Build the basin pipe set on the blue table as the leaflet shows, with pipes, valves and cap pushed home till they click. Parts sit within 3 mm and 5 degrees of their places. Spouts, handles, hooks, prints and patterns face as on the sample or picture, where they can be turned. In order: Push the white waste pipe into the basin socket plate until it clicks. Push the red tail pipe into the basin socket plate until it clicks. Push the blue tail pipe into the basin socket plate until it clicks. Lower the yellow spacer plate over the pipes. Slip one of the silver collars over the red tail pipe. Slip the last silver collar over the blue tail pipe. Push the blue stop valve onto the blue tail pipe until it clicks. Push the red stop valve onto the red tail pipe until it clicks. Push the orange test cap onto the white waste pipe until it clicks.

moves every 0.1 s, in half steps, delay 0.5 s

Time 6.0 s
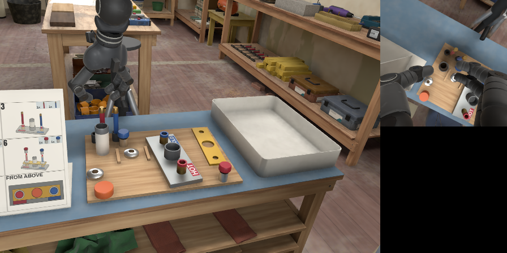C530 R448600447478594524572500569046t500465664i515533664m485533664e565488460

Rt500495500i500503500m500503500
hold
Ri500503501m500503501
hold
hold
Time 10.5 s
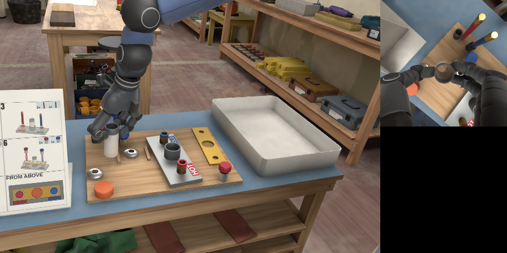C530 R461616436473595519555499584029t500472658i515524660m485525661e574493467

R592484513500500494500
R583492513500500494500
R559504509
R533510504
R514508500
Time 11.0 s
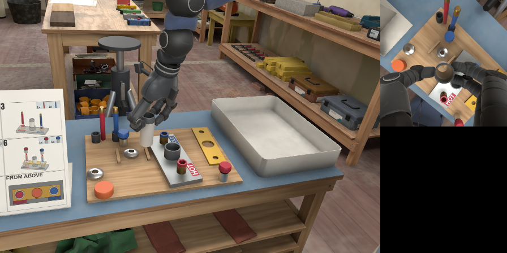C530 R484609441475595519554497584029t500472658i515524660m485525661e590487475

hold
hold
hold
R500498497
hold
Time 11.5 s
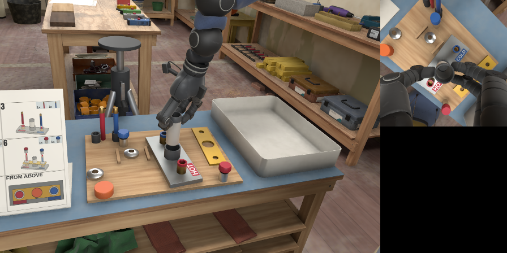C530 R500609444478596519554496584029t500472658i515524660m485525661e605485480

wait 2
R499506499
R497516500500500497500
R497522500
R499518499t500515494m500484491
R500514497
R500512497
hold
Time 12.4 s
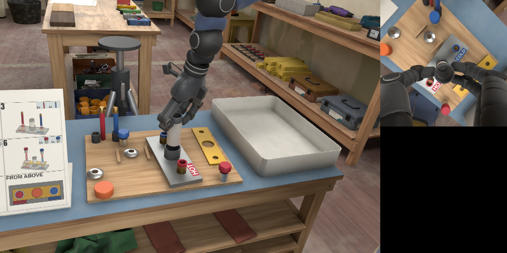C530 R500610444478596519554496584029t500472658i515524660m485525661e604486480

hold
R500498497
hold
hold
R500508497
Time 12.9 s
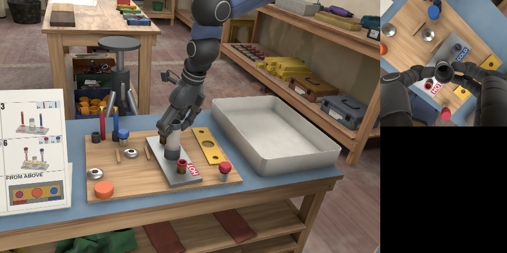C530 R500615445479596519554495584029t500472658i515524660m485525661e603489480

R500518497
R500524497
R500524497
R500524497
R500528497t500515493m500485494e494518500
R500530497
hold
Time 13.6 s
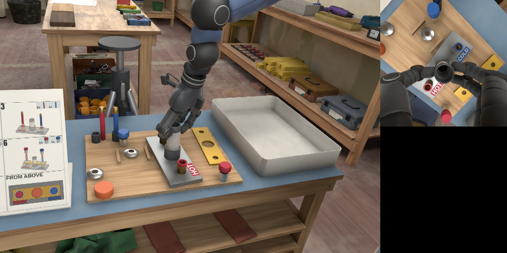C530 R500618444479596519554495584029t500472658i515524660m485525661e602491480

hold
hold
R501514496
R501504496
R500496497
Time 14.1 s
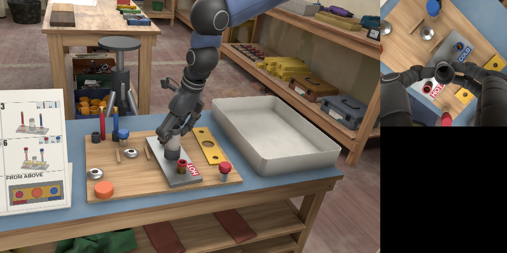C530 R500620445479596519554495584030t500473655i515524658m485526659e602492480

R500490497
R500490497
hold
R499492496
hold
Rt500512495i500490496m500489494
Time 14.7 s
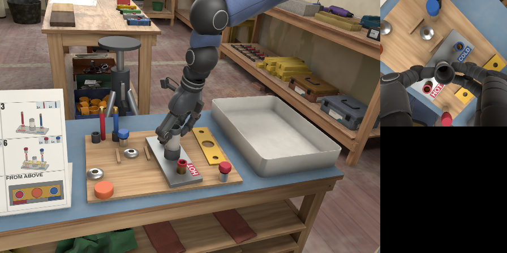C530 R500620445480596518554495584029t500473657i515524658m485525661e602491480

R500494497t500504499i500496499m500496498
R500496497t500499500i500501500m500501500
Rt500498500i500502500m500502500
Rt500497500i500503500m500504500
Rt500496500i500503499m500505500
Rt500494500i500506500m500506499
Rt500497500i500504500
Rt500499501
R500496497
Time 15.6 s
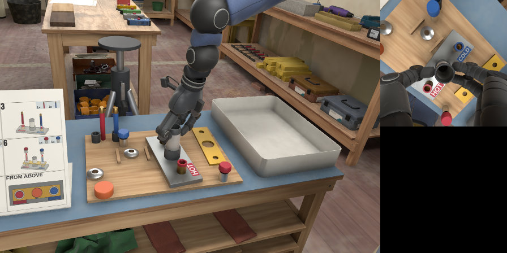C530 R500619444479596519554495584034t500470658i515527660m485527661e602491480

R500484497
R500468497
R500446497
R499432499t500506500i500496501m500495500
R489432503500498500500t500507500i500490501m500488500
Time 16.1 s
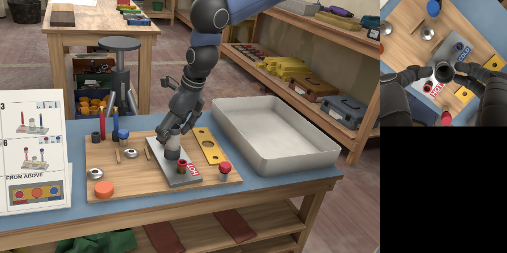C530 R500619444479596519554495584043t500466658i515531660m485532661e602491480

R473444507499496499500i500490500e494466491
R445460518499488496500t500503500i500495500m500494500
R418476528497478494500t500502500i500497500m500497500
R405490532496470493500
R402498535496466493500t500503500
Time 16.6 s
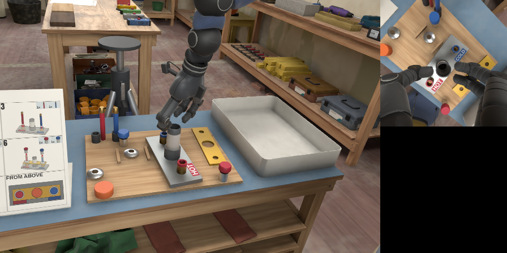C530 R499606445479596519553495584035t500471659i515528660m485528661e605483480

R401502536496464493500t500500499i500499499m500499499
R402506535496466493500t500503498i500497498m500497498
R402510535496466493500t500501499i500499499m500499499
R404512533497466494500t500503499i500498499m500498499
R405512532499470496500t500501501i500501501m500502501
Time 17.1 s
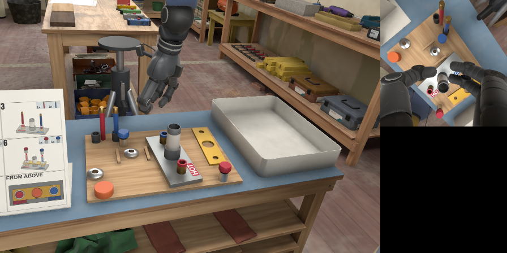C530 R479601452482598511535496594024t500475659i515521660m485521661e593480474

R414512529499478496500
R435510519500486497500
R458508514
R480502506
hold
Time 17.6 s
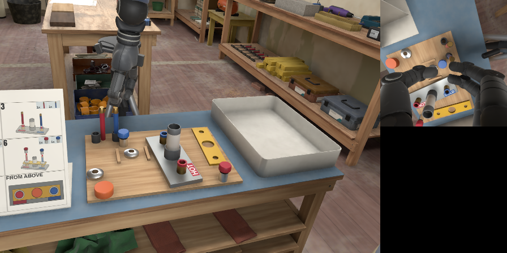C530 R454604461487599501505499600020t500477657i515520659m485519659e570484463

hold
hold
hold
R500514494
R501528493
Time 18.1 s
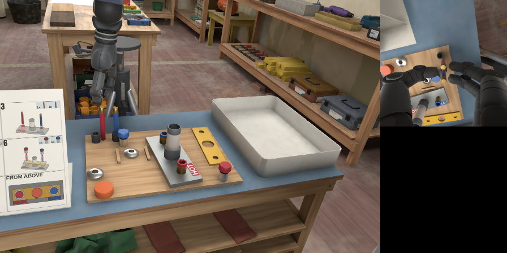C530 R444606464489599500499500600021t500477658i515520660m485521660e559487455

R501538493
R501538496
R501538496
R500530497t500504500i500496500m500496500
R500522497t500505500i500495500m500495500
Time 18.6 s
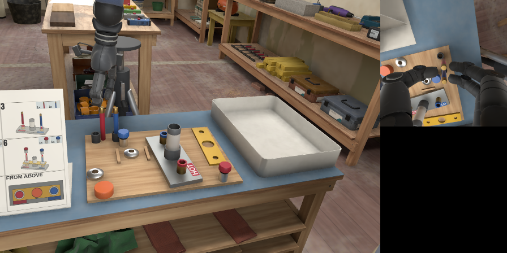C530 R444609464488599500499500600021t500477658i515520660m485521660e559489455

R500516497i500495500m500495500
R500508497t500504500i500495500m500495500
Ri500495500m500495500
Rt500503500i500495500m500495500
Rt500503500i500495500m500495500
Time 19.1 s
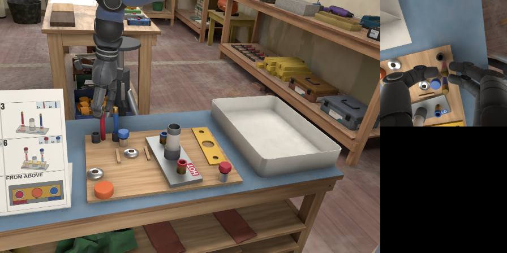C530 R444618463488599500499500600016t500480658i515518660m485519660e558494455

Rt500499500i500495500m500495500
R500498497t500499500i500499500m500499500
Rt500502499i500499499m500499499
Rt500505497i500499498m500499498
Rt500506497i500497498m500497498
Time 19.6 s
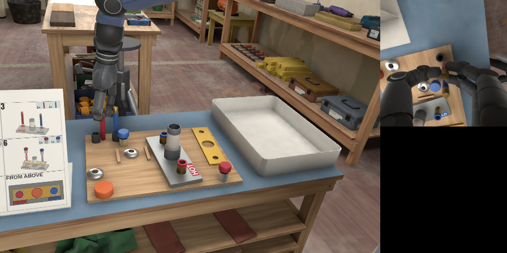C530 R444620463488599500499500600005t500484659i515512660m485512660e558495455

hold
R500494497i500496498m500496498
R500480497
R500464497
R501446496
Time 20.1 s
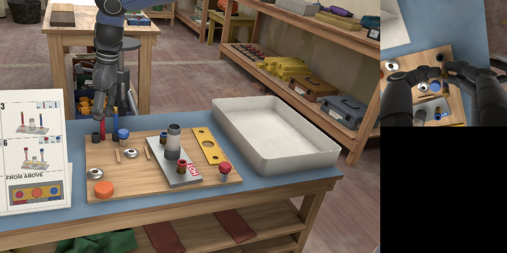C530 R444620463488599500499500600003t500485658i515510660m485511660e558495455

R507438493500502500500
R524440479500506500500
R547448462500510500500
R568460447501518499500
R578466440500526497500
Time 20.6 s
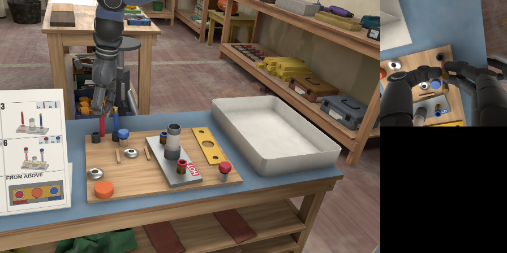C530 R444614463488599500499500600002t500485658i515510660m485510660e559491455

R582476433500532497500
R582480435500534497500
R584486434500534497500
R584490434499532496500
R585492433499532496500e534496517
